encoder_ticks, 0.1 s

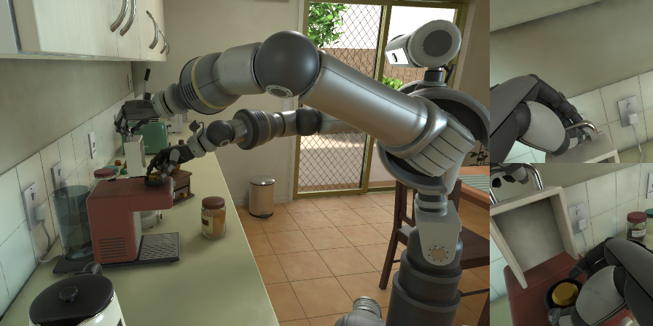R joints 92 -6 -87 56 -139 40 -66, 725 245 1088, 18 77 -61, 97 -23 0, 26, tips 13 12 105, 12 66 105, 5 37 58, -9 35 50, -19 33 46. L joints -46 139 48 88 45 -45 118, 770 275 1210, 59 -16 -79, -70 -59 -40, 3, tips 13 -32 104, 17 -49 105, 4 -46 105, -10 -51 101, -23 -44 92. Torso joints 257. Camera 172 880 1371, 40 -87 -30, -91 -42 1
3097,1981,1063,2684,465,2500,1293,26,13,12,105,12,66,105,5,37,58,-9,35,50,-19,33,46,1530,3627,2589,3045,2564,1536,3389,3,13,-32,104,17,-49,105,4,-46,105,-10,-51,101,-23,-44,92,257

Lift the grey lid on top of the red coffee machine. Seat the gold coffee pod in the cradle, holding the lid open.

3096,1982,1063,2685,464,2501,1294,28,13,11,105,12,66,105,5,37,62,-9,34,54,-18,33,47,1531,3627,2589,3046,2564,1535,3389,0,15,-42,101,17,-41,103,4,-45,104,-10,-51,101,-23,-44,92,257
